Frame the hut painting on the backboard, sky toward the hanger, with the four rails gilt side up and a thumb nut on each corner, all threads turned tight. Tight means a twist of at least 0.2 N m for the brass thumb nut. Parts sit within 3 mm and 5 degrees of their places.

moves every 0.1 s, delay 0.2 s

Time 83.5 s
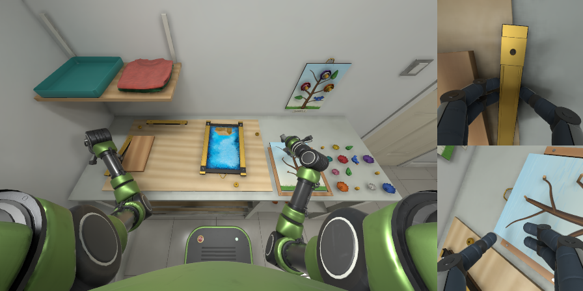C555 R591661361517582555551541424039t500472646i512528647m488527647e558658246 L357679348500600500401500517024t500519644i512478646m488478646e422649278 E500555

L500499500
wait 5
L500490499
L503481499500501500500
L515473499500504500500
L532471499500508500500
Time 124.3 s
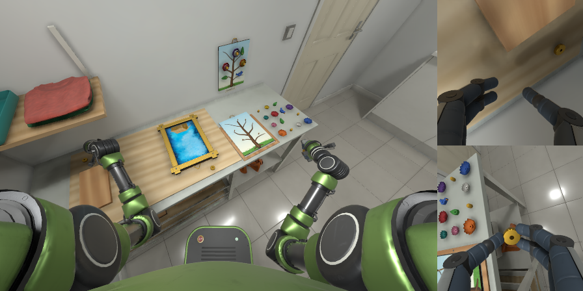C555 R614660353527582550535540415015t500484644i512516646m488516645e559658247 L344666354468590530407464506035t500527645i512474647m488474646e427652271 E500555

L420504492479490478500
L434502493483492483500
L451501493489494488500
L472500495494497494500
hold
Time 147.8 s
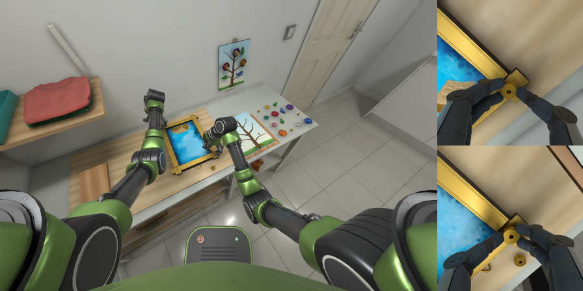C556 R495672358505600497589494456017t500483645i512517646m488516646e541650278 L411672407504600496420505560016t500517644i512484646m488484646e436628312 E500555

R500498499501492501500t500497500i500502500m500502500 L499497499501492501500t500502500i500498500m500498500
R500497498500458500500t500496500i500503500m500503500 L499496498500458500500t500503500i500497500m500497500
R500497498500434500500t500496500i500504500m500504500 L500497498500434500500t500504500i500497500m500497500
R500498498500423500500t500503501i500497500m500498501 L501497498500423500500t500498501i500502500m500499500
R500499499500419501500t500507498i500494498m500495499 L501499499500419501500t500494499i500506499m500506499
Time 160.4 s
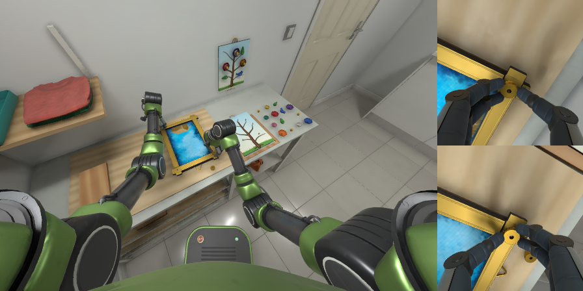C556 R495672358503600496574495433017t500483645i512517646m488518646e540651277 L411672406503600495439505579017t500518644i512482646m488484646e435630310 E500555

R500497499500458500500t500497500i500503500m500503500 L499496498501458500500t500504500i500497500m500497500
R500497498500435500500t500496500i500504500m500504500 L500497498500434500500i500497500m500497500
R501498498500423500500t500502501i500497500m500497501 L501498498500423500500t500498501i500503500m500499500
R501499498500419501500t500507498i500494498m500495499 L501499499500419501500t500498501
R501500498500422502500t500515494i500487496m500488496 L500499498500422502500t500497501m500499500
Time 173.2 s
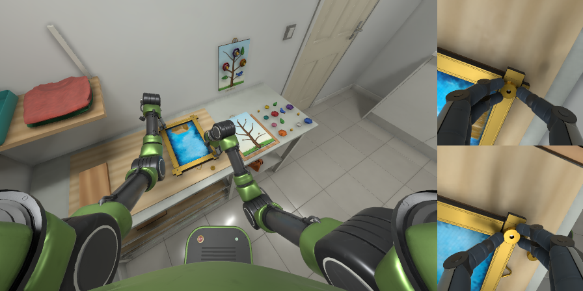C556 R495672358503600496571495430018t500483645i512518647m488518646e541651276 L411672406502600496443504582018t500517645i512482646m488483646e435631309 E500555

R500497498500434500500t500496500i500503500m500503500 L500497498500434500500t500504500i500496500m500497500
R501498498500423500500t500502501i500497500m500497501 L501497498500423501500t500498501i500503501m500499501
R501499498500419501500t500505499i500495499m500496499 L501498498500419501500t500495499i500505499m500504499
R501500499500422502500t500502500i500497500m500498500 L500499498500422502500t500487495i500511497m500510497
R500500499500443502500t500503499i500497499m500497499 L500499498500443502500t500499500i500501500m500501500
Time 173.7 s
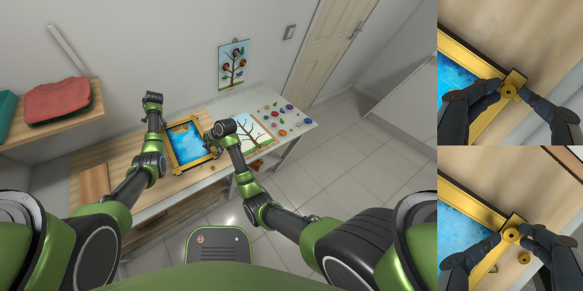C555 R495672357506600499598494483023t500480645i512520647m488520647e540648282 L411672405505600498406505535023t500520645i512480647m488479646e437623316 E500555

R500500499500472502500t500508497i500494498m500494498 L500499498500472502500t500495499i500504499m500502500
R500500499500510501500t500512496i500491497m500490497 L500499499500510501500t500490496i500509497m500507498
R500500500500542500500t500508497i500493498m500493498 L500499500500542500500t500486494i500512495m500511496
R500500500500564500500i500493498m500493498 L500499500500564500500t500490496i500509497m500508498
R500499501500575500500t500507498i500494498 L501499500501575500500i500510497m500507498
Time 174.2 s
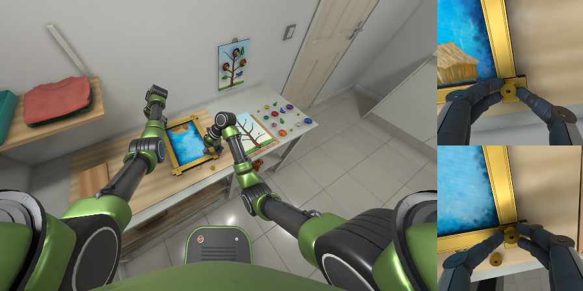C556 R495672357504600501595496531017t500483644i512517646m488517646e540646285 L410672405504600500401504486017t500516644i512483646m488482646e437618320 E500555

R500499501501580501500t500508498i500493498m500492498 L501499500501580501500t500489496m500508498
R500499501501577501500t500507498i500494498m500494498 L500499500502577501500t500491497i500508498m500506498
R500499500502558501500t500502499i500498499m500498499 L500499500502558501500t500497499i500502499m500502499
R499499500502531501500t500499500i500501500m500501500 L499499500502531501500t500501500i500499500m500499500
R499498499501492501500t500498500i500502500m500502500 L499498499501492500500t500502500i500497500m500498500
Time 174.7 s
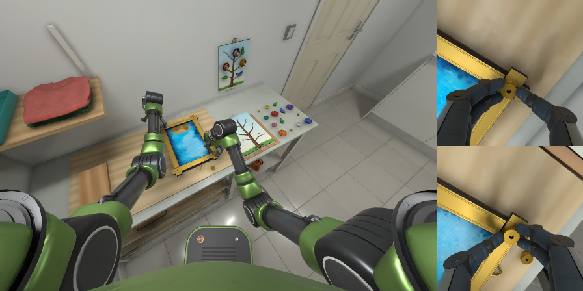C556 R495672357504600496579495439017t500483645i512517646m488517646e541651277 L411672405503600496433505574017t500517644i512484646m488483646e435630310 E500555

R499497498501458500500t500497500i500503500m500503500 L499497498501458500500t500503500i500497500m500497500
R500497498500435500500t500496500i500503500m500504500 L500497498500434500500t500503500i500496500m500497500
R501498498500424500500t500497500i500502500m500503500 L501497498500423501500i500497500m500497500
R501500498500419501500i500502500m500502500 L501498498500419502500t500502500i500498500m500498500
R501500499500422502500t500498500i500502500m500502500 L500499498500422502500t500503500i500498500
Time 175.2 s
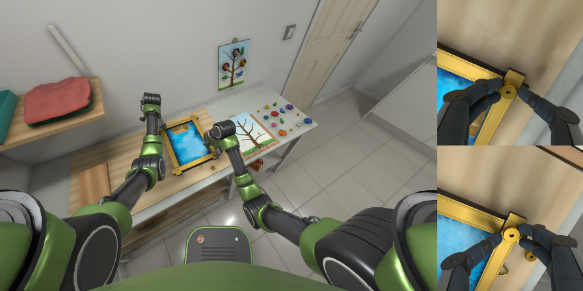C555 R495672357505600498592495462025t500479645i512521646m488521646e541649280 L410672405504600497416505554025t500521644i512479646m488479646e436626314 E500555

R500500499500441502500i500502500 L500499498500442503500m500499500
Rt500498500 L500498498500466502500t500502501
L500498498t500502501
Rt500499501
Li500499500
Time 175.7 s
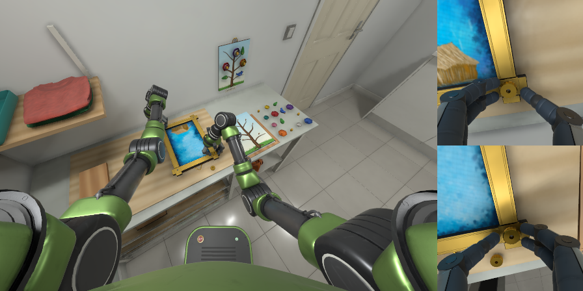C556 R495672357504600502591496542030t500476645i512523646m488523646e539645287 L411672405504600500403504475030t500524645i512477646m488477646e437614323 E500555

hold
Rt500504500i500496500m500497500 Lt500496500i500504500m500503500
R502500499t500505500i500495500m500496500 Lt500495500m500504500
R502500498500501500500t500505500 L501499498500501500500t500495500i500504500
R502499498500502500500t500504500i500496500m500496500 L502499498501502500500t500495500i500504500m500504500
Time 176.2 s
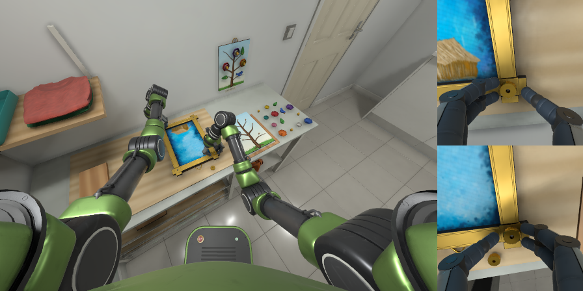C556 R495672357504600502590496543028t500477646i512522646m488522646e539645288 L410672405504600500404504474028t500523645i512478646m488478646e436613323 E500555

R501499498500506500500t500501500i500499500m500501500 L502499498501506500500t500499500i500501500m500501500
R501499499500525500500t500505498i500496499m500497499 L501499499500525500500t500496498i500503499m500502499
R500500500500546500500t500510496i500493497m500494498 L500499500500546500500t500490496i500507498m500506498
R500500501500565500500t500506498i500496499m500496499 L500499500500565500500t500491496
R500499501501575500500t500506498i500496499 L500498500501575500500t500491496i500507497m500506498
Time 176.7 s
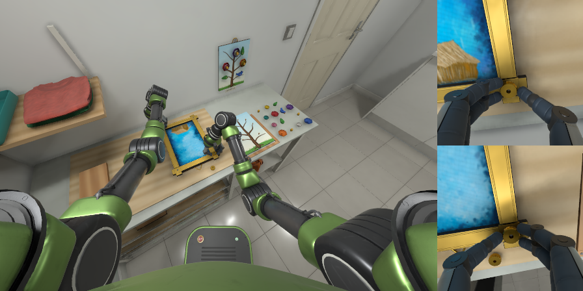C556 R495672357504600501595496531019t500482645i512518646m488518646e540647285 L411672405504600500401504487019t500518645i512482646m488482646e437618320 E500555

R501499501501579501500t500507498i500495499m500497499 L501498500501579501500t500490496i500508497m500507498
R500499501502577501500t500506498i500496498 L501498500502577501500t500492497i500506498m500506498
R500499500502558501500t500502500i500499500m500499500 L500498501502558501500t500497500i500502500m500502500
R500498500502531501500t500499500i500501500m500501500 L499498500502531501500t500501500i500499500m500499500
R500497499501492501500t500497500i500502500m500502500 L499497499501492501500t500502500i500497500m500498500
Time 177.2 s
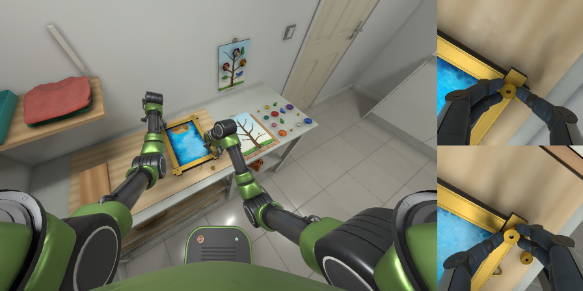C556 R495672357504600496579495439018t500483645i512517646m488517645e541651276 L411672405503600496433505574017t500517644i512483646m488483645e435630309 E500555

R500497498500458500500t500496500i500503500m500503500 L500496498500458500500t500504500i500497500m500497500
R501497498500434500500t500496500i500503500m500504500 L501496498500434500500i500497500m500497500
R501498498500423500500t500503501i500497500m500498501 L501497498500423500500t500498501i500503501m500499501
R501500498500419501500t500505499i500496499m500498500 L501499499500419501500t500497500i500503500m500503500
R501500498500422502500t500513495i500490497m500490497 L500500498500422502500t500488496i500509497m500510497
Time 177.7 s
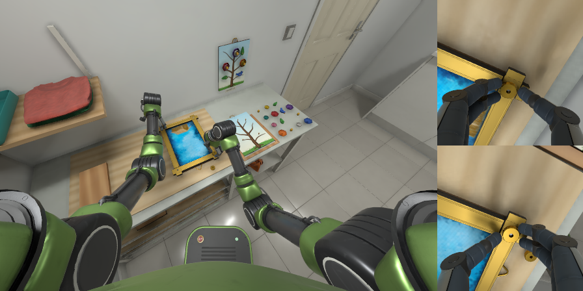C555 R495672357505600498592495462026t500478645i512521646m488521646e541649280 L411672405504600497416505554025t500521644i512479646m488479646e436626314 E500555

R500500498500443502500t500501500i500501500m500499500 L500499498500443503500t500481491i500514494m500516494
R501500499499471502500t500507498i500495499m500496499 L500498498500472503500
R500500499500510501500t500514494i500489496m500490497 L500498499500510501500t500484493i500514495m500512496
R500500500500542500500t500518493i500485495m500487496 L500498500500542500500t500487495i500513496m500510497
R500500501500564500500t500515494i500488496m500489496 L500499500500564500500t500490497i500510497m500507498
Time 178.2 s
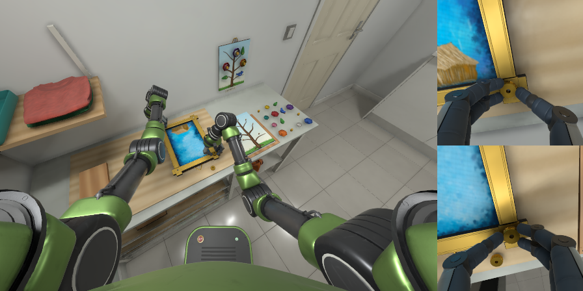C556 R495672356504600502592496538017t500483645i512518646m488517646e540646286 L411672405504600500402504479016t500516643i512483645m488483645e437616322 E500555

R500499501500575500500 L500499500501575500500
R501499501501580501500t500513495i500489496m500490496 L500499500501579501500t500490497
R501499501501578501500t500509497i500492498m500493498 L500498500502577501500t500492497i500508497m500506498
R500499501502558501500t500503499i500497499m500498499 L500498500502558501500t500497499i500503499m500502499
R500499500502531501500t500499500i500501500m500501500 L499498500502531501500t500501500i500499500m500499500
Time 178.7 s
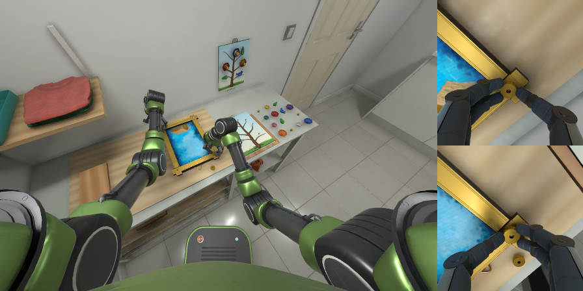C556 R495672357504600497585494447016t500483644i512517646m488516645e541650278 L411672405503600496426505567016t500517644i512483646m488483645e436629311 E500555

R500498499501492501500t500498500i500502500m500502500 L499498499501492500500t500502500i500498500m500498500
R500497498501458500500t500497500i500503500m500503500 L499497498500458500500t500503500i500497500m500497500
R501497498500435500500t500497500i500504500m500504500 L500497498500435500500t500503500
R501498498500423500500m500503500 L501497498500423501500
R501500498500419501500 L501498498500419501500
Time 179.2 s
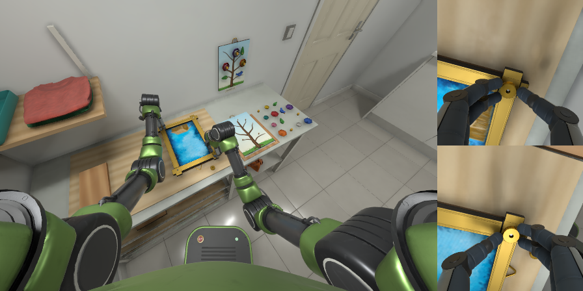C555 R495672357504600497583495445022t500480645i512520646m488519646e541650278 L410672405503600497428505570022t500519644i512480646m488480645e436629312 E500555

R501500498500422502500t500498500m500501500 L500499498500422502500t500502500i500498500m500498500
R500500499500442502500t500497501i500501501m500502501 L500499498500442502500t500503501m500497501
R500499499500466502500 L500499498500466502500t500503501
Ri500501501 L500498497500485502500i500499501
Rt500499500i500501500 Lt500502501
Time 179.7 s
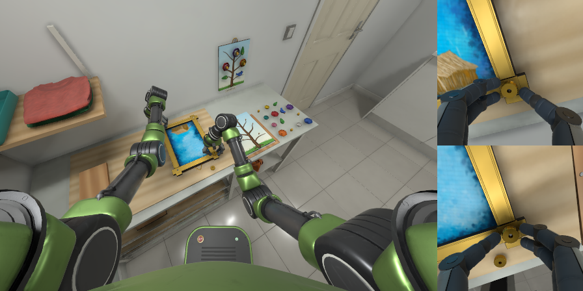C556 R495672357504600502593495536029t500477645i512523647m488523646e539646287 L411672405505600500402504481028t500523645i512477646m488478646e436615322 E500555

Rt500499500 L501498498
Lt500501500
hold
Rt500504500i500495500m500496500 Lt500495500i500505500m500503501
Rt500505500m500495500 Li500506499m500504500
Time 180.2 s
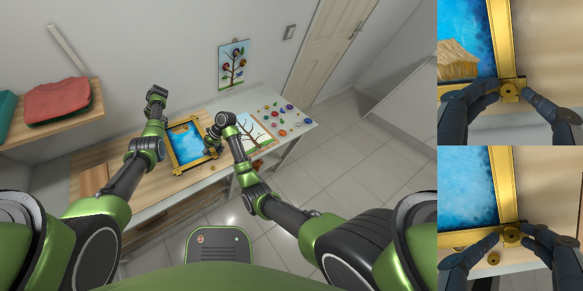C556 R495672357503600502590496543031t500475645i512524647m488523647e539645287 L411672405503600500404503474031t500525645i512476647m488477646e437614323 E500555

R500500499500501500500t500505500i500495500m500495500 L501499499500501500500t500495500i500506500m500505500
R500500499500502500500t500501500i500499500m500499500 L501499499500502500500t500498499i500502499m500502499
R501500499500506500500t500506498i500495498m500495498 L501499499500506500500t500492497i500507498m500506498
R501500500500524500500t500511496i500490497m500491497 L501499499500525499500t500486495i500511496m500510497
R500500500500546500500t500514494i500488496m500489496 L500499500500546499500t500490497i500508498m500508498
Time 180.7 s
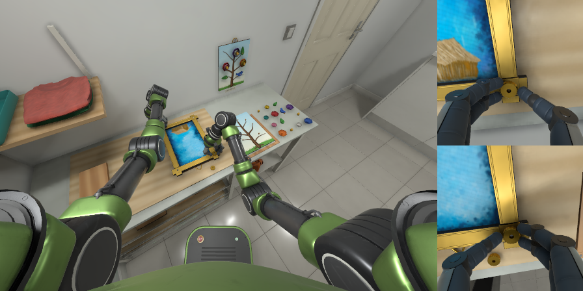C556 R495672357504600502591496541021t500481645i512519647m488518646e539645287 L411672405503600500403503476019t500519645i512482646m488482646e437614323 E500555

R500499501500565500500 L500499500501565500500t500491497i500509497
R500499501500575500500t500512496i500491497m500491497 L500499500501575500500t500492497i500508497
R500499501501579501500t500511496 L500499500501580501500t500491497i500509497
R500499501501577501500t500508497i500493498m500493498 L500499500501577501500t500493498i500507498m500505499
R500498500502558501500t500503499i500498499m500498499 L499498500502558501500t500498499i500502499m500502499
